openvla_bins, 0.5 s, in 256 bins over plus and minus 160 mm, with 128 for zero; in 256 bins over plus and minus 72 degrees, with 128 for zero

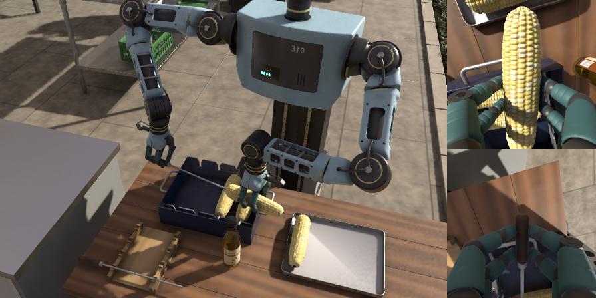R -215 38 1439, -6 75 66, 52 -54 66, 11, tips 18 -13 130, 19 15 131, -19 15 131, -19 -13 131. L 95 160 1298, 1 77 63, -52 55 -66, 39, tips 19 27 130, 19 -28 130, -19 -28 131, -19 27 131. Base. Camera 1068, -1 -77 -64

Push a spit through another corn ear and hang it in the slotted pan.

167 143 110 127 128 127 0 128 128 128 128 128 128 128 128 128 128 128 128 82 111 150 128 128 128 55 128 128 128 128 128 128 128 128 128 128 128 128 128 128 128
